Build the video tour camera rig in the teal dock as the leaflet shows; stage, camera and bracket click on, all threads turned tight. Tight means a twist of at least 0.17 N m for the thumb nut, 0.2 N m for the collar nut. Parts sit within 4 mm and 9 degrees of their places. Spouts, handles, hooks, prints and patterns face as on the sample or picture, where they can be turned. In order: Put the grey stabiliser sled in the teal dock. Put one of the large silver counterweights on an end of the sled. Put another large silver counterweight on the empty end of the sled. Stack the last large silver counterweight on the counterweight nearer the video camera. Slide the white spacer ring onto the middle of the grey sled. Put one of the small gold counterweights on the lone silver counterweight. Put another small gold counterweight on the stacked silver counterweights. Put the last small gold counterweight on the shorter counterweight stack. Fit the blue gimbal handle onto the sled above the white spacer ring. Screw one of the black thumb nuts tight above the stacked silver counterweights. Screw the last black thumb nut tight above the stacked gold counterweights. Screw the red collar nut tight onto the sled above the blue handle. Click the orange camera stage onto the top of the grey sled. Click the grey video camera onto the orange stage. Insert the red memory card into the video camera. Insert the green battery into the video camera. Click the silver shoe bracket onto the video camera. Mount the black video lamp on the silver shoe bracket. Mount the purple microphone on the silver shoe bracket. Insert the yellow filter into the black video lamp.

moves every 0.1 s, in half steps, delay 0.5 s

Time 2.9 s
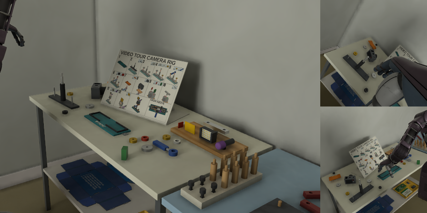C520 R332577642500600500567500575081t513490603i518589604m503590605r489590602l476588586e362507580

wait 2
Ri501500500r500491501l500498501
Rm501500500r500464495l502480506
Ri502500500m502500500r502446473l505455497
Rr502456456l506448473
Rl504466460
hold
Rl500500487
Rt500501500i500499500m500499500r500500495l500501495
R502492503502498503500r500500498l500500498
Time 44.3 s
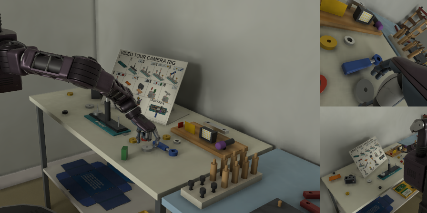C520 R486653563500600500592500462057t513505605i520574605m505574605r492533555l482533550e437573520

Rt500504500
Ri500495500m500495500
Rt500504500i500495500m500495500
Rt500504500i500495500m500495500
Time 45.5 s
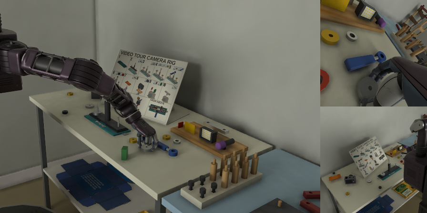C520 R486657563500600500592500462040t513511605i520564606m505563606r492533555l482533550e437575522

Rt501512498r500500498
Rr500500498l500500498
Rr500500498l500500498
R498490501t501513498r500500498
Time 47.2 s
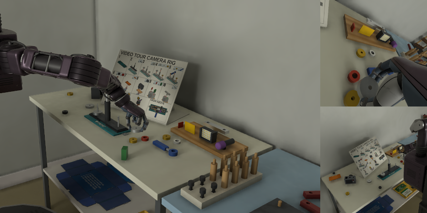C520 R474643580500600500600500491037t513513605i520564605m505563605r491535547l482535543e437572521

R452488564500468500500
R463498550500474500500t500515497i499491498
R475504532500484500500
R488504514501492502500
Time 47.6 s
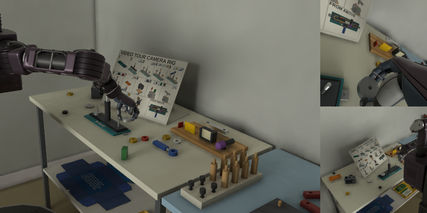C520 R463638594500600500599500517037t513513605i520564605m505563605r492536547l482535543e440569526

R495500503
hold
hold
R500506500
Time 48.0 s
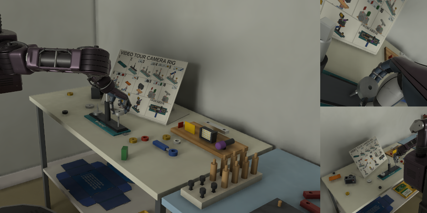C520 R455637606500600500593500536037t513513604i520563605m505563605r492536547l482535543e442568534

R502514499
R501520497
R499520498
R497528499
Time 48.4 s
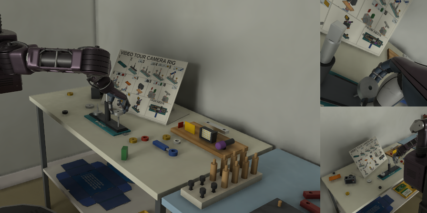C520 R454637607499600500592501538037t512513604i520563605m505562605r492536547l482535543e443568535

R497536502
R498542501
R498544501
R498534501
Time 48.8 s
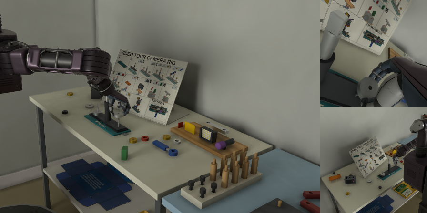C520 R455640606499600500592501538037t512513604i520563605m505562605r492536547l482535543e443569535

R498524501
hold
hold
R497498499
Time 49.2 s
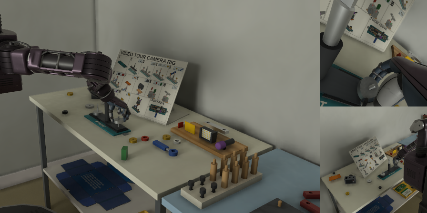C520 R454648606499600500592501538037t512513604i520563605m505562605r492536547l482535543e443573537

hold
hold
R498498501
Rt501512498i500494499m500495499
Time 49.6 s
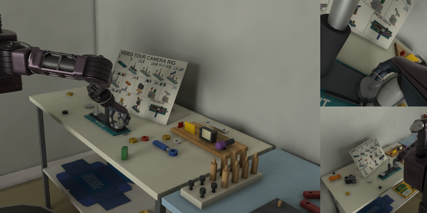C520 R455652606499600500592501538037t512513604i520563605m505562605r492536547l482535543e444576538

Rt500504500i500498500m500498500
Rt500499500i500501500m500501500
Rt500497500i500503500m500503500
Rt500495500i500505500m500505500
R498500501t500492500i500509500m500510500r500500503l500498502
Rt500495500i500507500m500508500r500499503l500499502
Rt500498500i500504500m500505500r500498506l500498505
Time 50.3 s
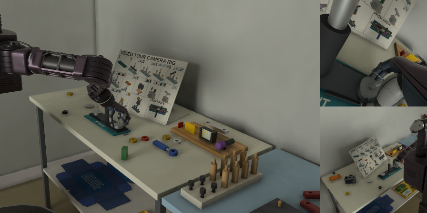C520 R454652606499600500592501538039t512512604i520564605m505563605r492536547l482535543e444576538

R498496501r500500504l500500503
R498484501r500500503l500500502
R498466501r500500502l501500501e499476491
R498438501r500500502l500500501
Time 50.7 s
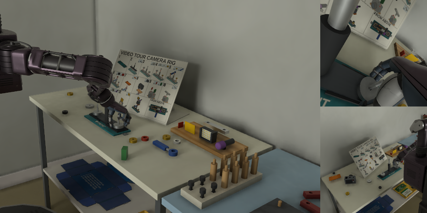C520 R454652606499600500592501538052t512506605i520571605m505570605r492535548l482534544e444576538

R497414499
R497394502r500500501l500500501
R493386509500498500500
R482388525499490498500r500499501
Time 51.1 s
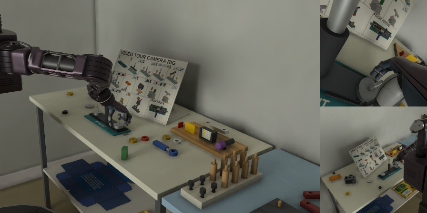C520 R455650607499600500592501538055t512505605i520573605m505573605r492535553l481534547e444575538

R470400544499482498500i500501500l501500501e497446523
R455430569500474500500e504448549
R443466588498468501500t500499500m500501500e510466575
R438498598500462500500e512486591
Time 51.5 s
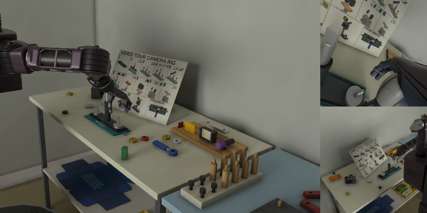C520 R454633607499600501592500538055t512505605i520573605m505573605r492534555l482533549e443567534

R437520601500462500500i500501500
R436530599500462500500
R435534597500462500500m500501500
R435534597502462499500
